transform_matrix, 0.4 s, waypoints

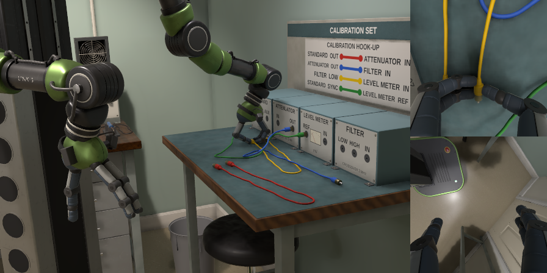R 216 -232 927, 23 -2 -97, 97 -9 23, 126, tips 0 -75 146, 12 74 147, -12 74 147. L 262 595 838, 4 10 -99, -81 -58 -9, 6, tips 0 12 126, 12 -10 129, -12 -12 129. Base. Camera 707 -903 1257, -37 90 -24, 93 37 -5
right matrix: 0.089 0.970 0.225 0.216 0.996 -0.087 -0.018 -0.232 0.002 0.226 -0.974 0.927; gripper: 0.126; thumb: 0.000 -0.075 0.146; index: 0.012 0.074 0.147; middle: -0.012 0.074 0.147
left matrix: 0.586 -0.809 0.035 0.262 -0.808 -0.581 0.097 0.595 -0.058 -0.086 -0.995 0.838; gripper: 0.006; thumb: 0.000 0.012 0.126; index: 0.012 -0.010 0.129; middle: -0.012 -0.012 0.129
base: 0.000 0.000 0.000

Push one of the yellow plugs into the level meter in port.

right matrix: 0.089 0.970 0.225 0.216 0.996 -0.087 -0.019 -0.231 0.001 0.226 -0.974 0.928
left matrix: 0.417 -0.908 0.042 0.272 -0.907 -0.413 0.082 0.586 -0.057 -0.072 -0.996 0.878; gripper: 0.000; thumb: 0.000 0.000 0.120; index: 0.012 -0.001 0.124; middle: -0.012 -0.001 0.123
